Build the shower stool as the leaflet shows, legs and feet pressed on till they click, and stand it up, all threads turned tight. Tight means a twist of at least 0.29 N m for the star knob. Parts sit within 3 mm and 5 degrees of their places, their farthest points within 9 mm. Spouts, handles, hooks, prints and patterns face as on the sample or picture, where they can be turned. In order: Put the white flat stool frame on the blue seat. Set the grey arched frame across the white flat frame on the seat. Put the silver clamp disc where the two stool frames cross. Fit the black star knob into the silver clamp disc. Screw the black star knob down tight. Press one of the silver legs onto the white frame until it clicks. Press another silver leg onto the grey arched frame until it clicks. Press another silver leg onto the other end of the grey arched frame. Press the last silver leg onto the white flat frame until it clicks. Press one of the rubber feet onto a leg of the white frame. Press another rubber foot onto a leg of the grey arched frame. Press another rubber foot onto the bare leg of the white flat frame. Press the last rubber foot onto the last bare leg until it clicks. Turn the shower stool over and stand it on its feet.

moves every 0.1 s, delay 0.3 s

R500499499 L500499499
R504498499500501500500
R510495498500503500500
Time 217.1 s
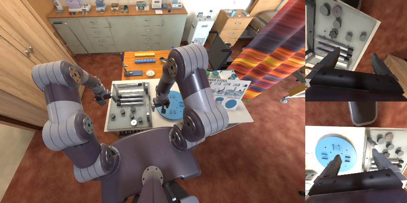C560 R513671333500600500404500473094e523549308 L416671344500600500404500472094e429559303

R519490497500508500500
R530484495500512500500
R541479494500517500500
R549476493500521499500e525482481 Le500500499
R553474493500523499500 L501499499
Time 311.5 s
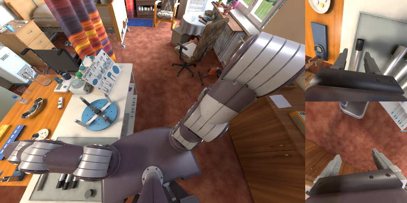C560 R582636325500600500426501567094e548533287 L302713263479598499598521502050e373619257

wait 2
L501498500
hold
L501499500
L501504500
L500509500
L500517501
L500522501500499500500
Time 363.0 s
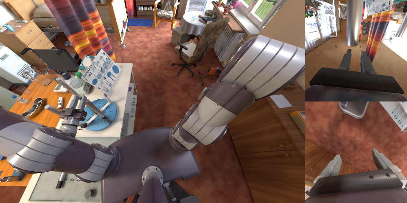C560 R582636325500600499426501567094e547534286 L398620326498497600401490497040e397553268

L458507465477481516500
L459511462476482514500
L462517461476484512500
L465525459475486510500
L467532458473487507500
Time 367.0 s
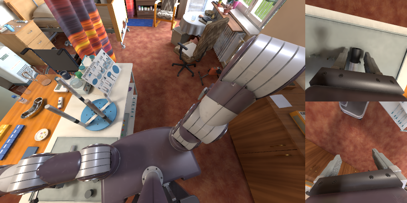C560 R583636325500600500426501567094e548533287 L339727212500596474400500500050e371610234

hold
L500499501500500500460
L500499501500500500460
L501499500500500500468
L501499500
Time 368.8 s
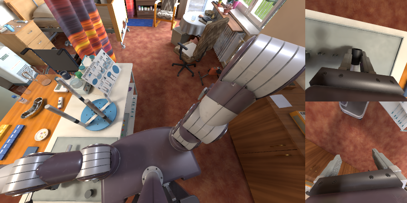C560 R582636325500600500426501567094e547533287 L339717212500596473400500500028e371600234

hold
hold
hold
L501492501500499501500
L501483501500498501500
L501471501499496502500
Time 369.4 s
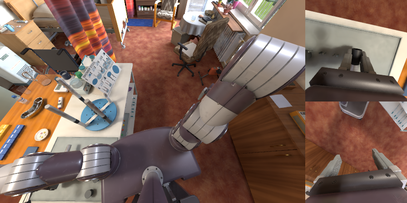C560 R582636325500600500426501567094e548533287 L339716212500596473400500500028e371599234

L502459501497494503500
L502448501496492503500
L502441501496490504500
L502438501496490505500
L502437501495490505500
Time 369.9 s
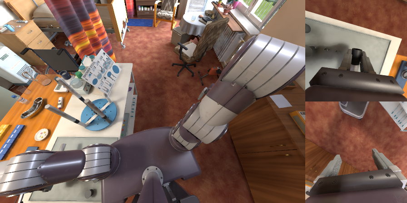C560 R583636325500600500426501567094e548533287 L340698212498595469400495491028e376583237

L502439501495490505500
L501439501496490506500
L501439501496491506500
L501438501496491507500
L501437502496490508500
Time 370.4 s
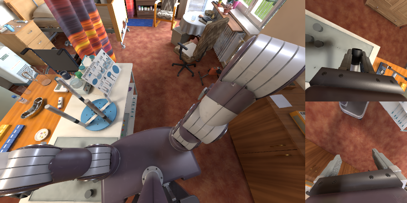C560 R582636325500600500426501567094e548533287 L340669213494592461404484476028e385564241

L502438505497491509500
L504444511497493510500
L506450519497495511500
L510461531498499511500
L513473542499502512500
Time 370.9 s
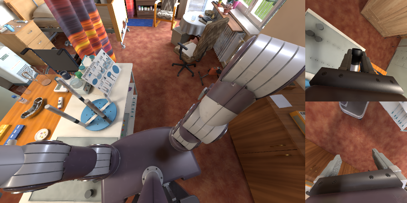C560 R582636325500600500426501567094e547533287 L340633215486587452414466462028e405544246

L515485550500506512500
L517493556501509512500
L517497557503510512500
L517499557504511511500
Re500501500 L517500557506512511500e520493505
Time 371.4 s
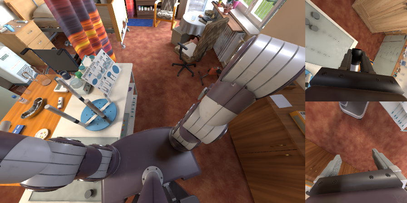C560 R582636325500600500426501567094e547533286 L346621235467580451421448468028e421537252

L517500560507513511500e517493505
Re500501500 L518500561508514510500e513494505
L518500562510514510500
L518499561511513509500
L519498560512513508500
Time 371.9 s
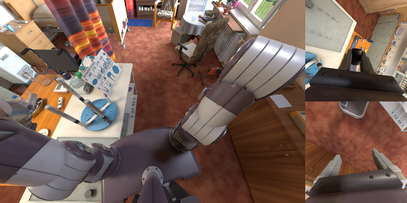C560 R582636325500600499426501567094e547534286 L356621270438573470430432480028e435534257

L519498561513512507500
L519499562514512507500
L520499562515511506500
L521498562516510504500
L521498562516510503500
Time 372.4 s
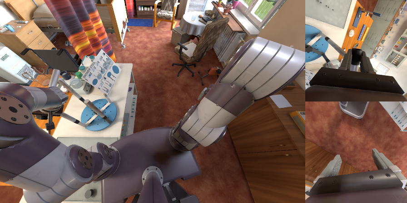C560 R582636325500600500426501567094e547534286 L365620299425566496436426480028e438535259

L521498561516509502500
L521498560517508501500
L521498560518507500500
L522498561518507498500
L522499560518506497500
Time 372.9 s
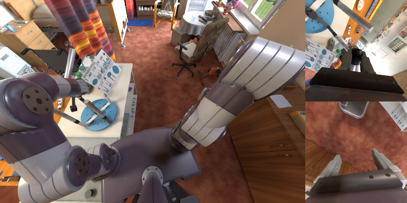C560 R582636325500600500426501567094e547534286 L377620335422556529437429468028e439541270

L521506555518505497500
L519516549519504496500
L515529539520503495500
L511541528520502494500
L507550518519501493500
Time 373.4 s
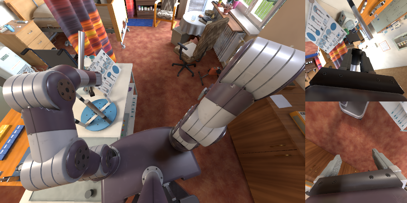C560 R582636325500600500426501567094e547534286 L387622363427547549432443454028e439548282

L504556510517500492500
Re500501500 L503557506516500492500e493541531
Re500502500 L503557504516501492500e494547524
Re500500500 L502558503515501492500e496559508
Re500499500 L502556502515500492500e497564499
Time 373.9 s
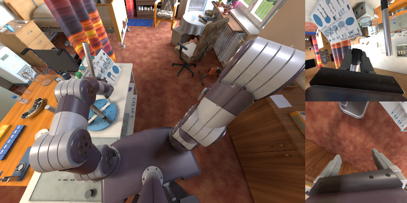C560 R582636325500600500426501567094e547534286 L391647375431536563427470438028e438569296

Re500498501 L502546501512501494500e499556496
Re501498501 L501537499508501496500e499546493
Re501498501 L501524499505501497500e499530495
L500512499e500514499
Re500500500 L500504499e500506499
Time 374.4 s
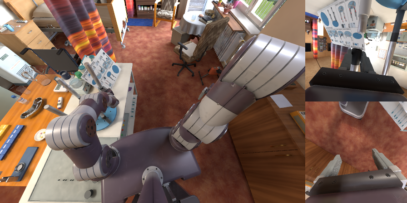C560 R582635325500600500426501567094e547533286 L393676378436527572425497434028e437601300

hold
hold
hold
hold
L499499498
